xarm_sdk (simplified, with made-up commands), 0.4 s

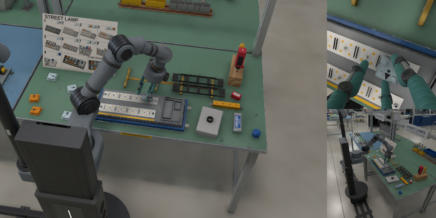R 470 -226 84, 0 28 -96, 87 -48 -14, 50. Base. Camera -782 -449 1453, 65 6 -76, 14 -99 3
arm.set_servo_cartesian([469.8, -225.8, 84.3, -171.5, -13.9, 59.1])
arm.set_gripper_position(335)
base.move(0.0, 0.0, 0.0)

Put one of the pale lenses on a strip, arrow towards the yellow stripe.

arm.set_servo_cartesian([468.8, -226.8, 81.2, -172.1, -13.7, 59.2])
arm.set_gripper_position(298)
